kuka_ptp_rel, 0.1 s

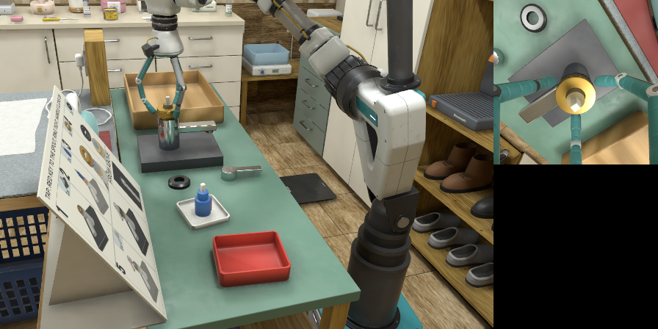R joints 151 42 -116 109 125 -88 118, 576 -191 137, 0 0 -100, 49 -87 0, 61, tips 0 -37 199, 32 18 199, -32 19 199. Torso joints 181. Base. Camera 597 908 585, -18 -86 -48, -98 18 5

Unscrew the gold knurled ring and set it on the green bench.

PTP_REL {A1 -0.92, A2 0.38, A3 1.21, A4 -0.07, A5 -0.49, A6 -0.79, A7 2.45}
GRIP(60.4)
